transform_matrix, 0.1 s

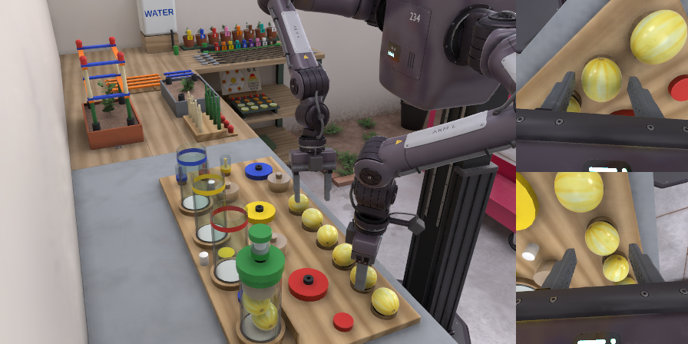R 369 50 100, 5 25 -97, -99 16 -1, 66. L 346 298 55, 0 0 -100, 63 78 0, 66. Base. Camera 766 952 727, -24 -84 -49, -96 27 -1
right matrix: -0.151 -0.987 0.046 0.369 -0.954 0.158 0.255 0.050 -0.259 -0.006 -0.966 0.100; gripper: 0.066
left matrix: -0.777 0.630 -0.003 0.346 0.630 0.777 -0.001 0.298 0.002 -0.002 -1.000 0.055; gripper: 0.066
base: 0.000 0.000 0.000

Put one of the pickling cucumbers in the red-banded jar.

right matrix: -0.151 -0.987 0.046 0.368 -0.954 0.158 0.255 0.050 -0.259 -0.006 -0.966 0.100
left matrix: -0.778 0.629 0.000 0.346 0.629 0.778 -0.001 0.299 -0.001 -0.001 -1.000 0.052
